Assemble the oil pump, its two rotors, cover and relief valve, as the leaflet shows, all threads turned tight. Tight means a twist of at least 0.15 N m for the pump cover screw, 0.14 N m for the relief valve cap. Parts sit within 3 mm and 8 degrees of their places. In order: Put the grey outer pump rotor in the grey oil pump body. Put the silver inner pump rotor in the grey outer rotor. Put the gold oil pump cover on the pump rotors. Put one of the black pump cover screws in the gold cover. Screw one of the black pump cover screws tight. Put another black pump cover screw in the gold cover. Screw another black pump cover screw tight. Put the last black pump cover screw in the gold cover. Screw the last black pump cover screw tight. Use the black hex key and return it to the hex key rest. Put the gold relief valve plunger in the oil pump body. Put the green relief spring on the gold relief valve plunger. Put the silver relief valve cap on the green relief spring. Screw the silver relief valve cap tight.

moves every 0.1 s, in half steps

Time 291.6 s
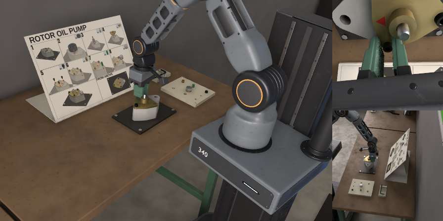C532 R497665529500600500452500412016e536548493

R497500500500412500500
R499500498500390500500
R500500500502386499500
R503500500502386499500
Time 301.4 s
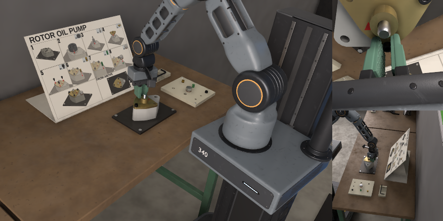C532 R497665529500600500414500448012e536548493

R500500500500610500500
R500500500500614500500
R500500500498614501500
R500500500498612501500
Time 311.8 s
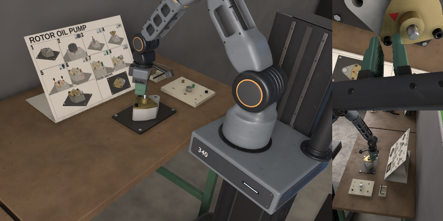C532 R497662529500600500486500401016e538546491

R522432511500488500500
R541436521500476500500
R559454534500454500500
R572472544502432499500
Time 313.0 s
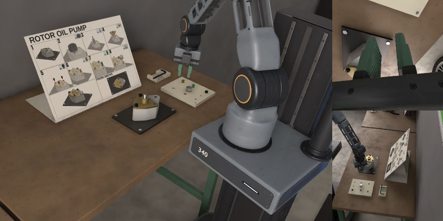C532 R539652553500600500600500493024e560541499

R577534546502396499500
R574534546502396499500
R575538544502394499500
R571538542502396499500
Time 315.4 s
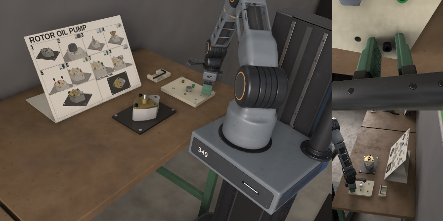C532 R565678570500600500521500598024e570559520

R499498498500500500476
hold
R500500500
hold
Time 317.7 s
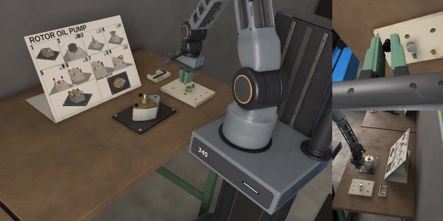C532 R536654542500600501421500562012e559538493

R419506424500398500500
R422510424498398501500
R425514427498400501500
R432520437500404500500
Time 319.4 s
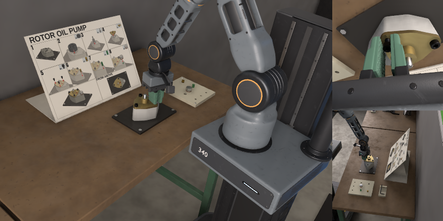C532 R511663517500600500418500443012e543540487

R500510500
R500508500
R500506500
hold
hold
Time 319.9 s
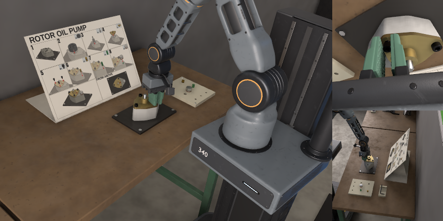C532 R511664517500600500418500443012e543541488

R500502500500542500500
R500502500498586501500
R500502500498606501500
R500502500500608500500
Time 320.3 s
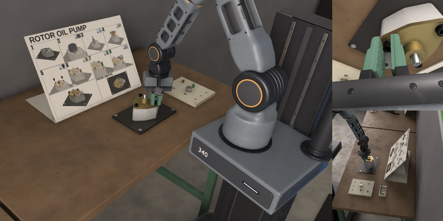C532 R511664517500600500401500488012e543541488

R500502500500608500500
R500502500500608500500
R502502499500608500500
R502502499498608501500
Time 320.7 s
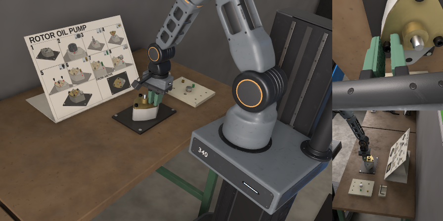C532 R511664517500600501422500562012e543541488

R502502499498608501500
R502502499498608501500
R502502499499606498500
R502502499497608500500
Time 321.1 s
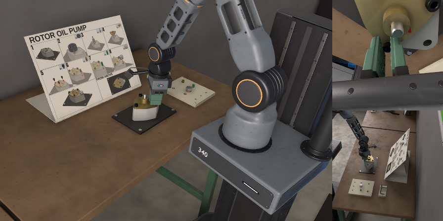C532 R511664518500600501488499599012e543541488

R502502499497608500500
R502502499498606501500
R502502499500606500500
R502502499499606498500
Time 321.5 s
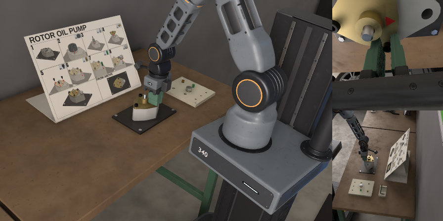C532 R511664518499600501554500584012e543541488

R502502499497608500500
R502502499498608501500
R500502497498606501500
R500502497498606501500
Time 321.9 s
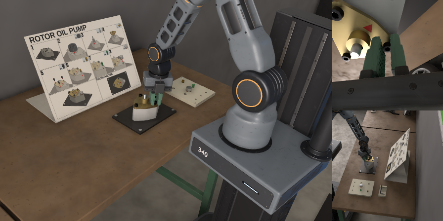C532 R511664518500600500599500511012e543541488

R500502497498606501500
R500502497500606500500
R500502497498606501500
R500502497498606501500
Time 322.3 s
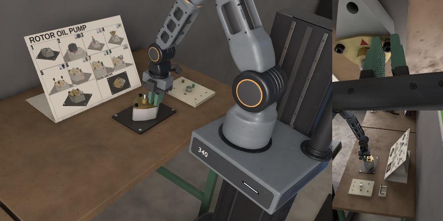C532 R511664518500600501578501438012e543541488

R500502497497608500500
R500500497497606500500
R500500497500606500500
R500500497500606500500
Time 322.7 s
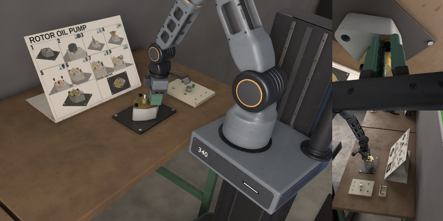C532 R511664518500600500511500401012e543541488

R500500497498606501500
R500500497498600501500
R499500498500564500500
hold
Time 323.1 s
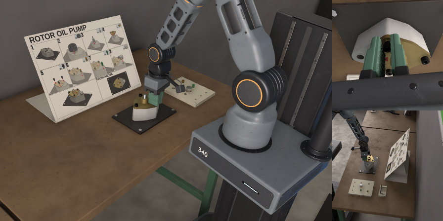C532 R511664517500600501448500415012e542541488

hold
R499500498498500501500
hold
hold
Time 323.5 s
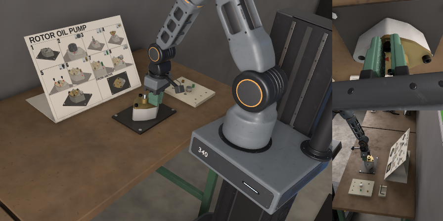C532 R511664517500600500446500416012e543541488

R499500498500498500510
R499500498500498500504
R500500497500492500500
R502500499500456500500
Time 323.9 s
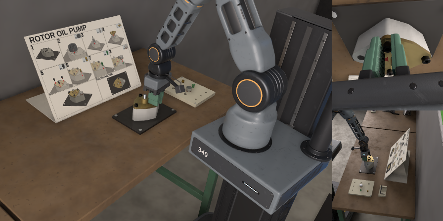C532 R511665517500600500448500414014e543541488

R503500500500414500500
R503500503500392500500
R503500503500388500500
R501500502502390499500
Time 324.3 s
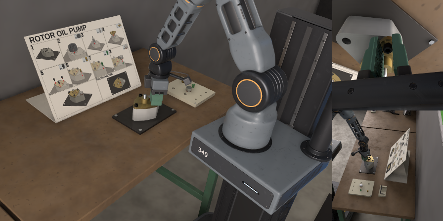C532 R511665518500600500526500404016e543541488

R498500501502390499500
R497500500500390500500
R497500500500390500500
R499500498500390500500
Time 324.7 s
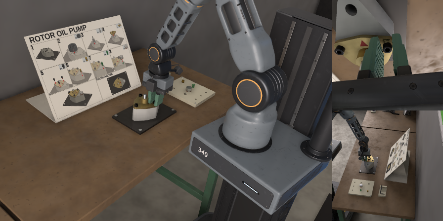C532 R511665518500600500583500444016e543541488

R497500497502390499500
R500500497502390499500
R500500497500388500500
R502500499500390500500
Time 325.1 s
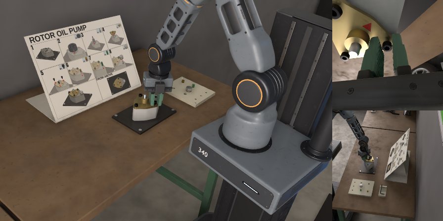C532 R511665517500600500595500531016e542541488

R502500499500390500500
R503500500500390500500
R503500500500388500500
R503500500502388499500
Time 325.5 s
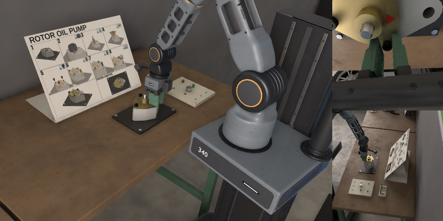C532 R511665517500600500543500590016e543541488

R501500502502390499500
R500500503500390500500
R500500503500390500500
R498500501500388500500
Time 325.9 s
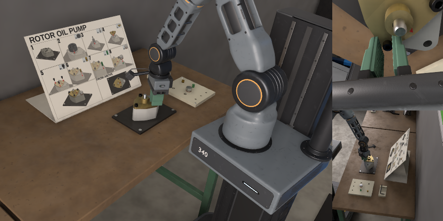C532 R512665518500600500463500593016e543541488

R497498500502390499500
R497500500503390500500
R497500500500390500500
R499500498500390500500
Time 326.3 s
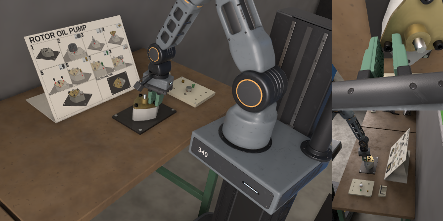C532 R511665518500600500407500537016e542541488

R499500498500390500500
R499500498500390500500
R500500500500398500500
R500500500500434500500
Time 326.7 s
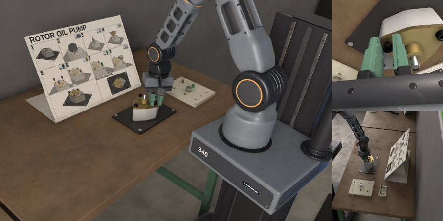C532 R511665517500600500405500470016e542542488

hold
hold
R500500500500500500484
hold
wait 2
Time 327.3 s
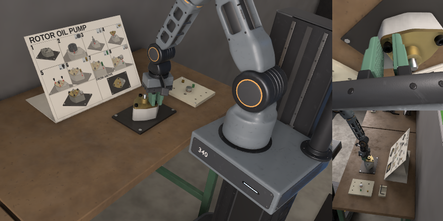C532 R511665517500600500409500459013e542542488

hold
hold
R500500500500508500500
R500500500500546500500
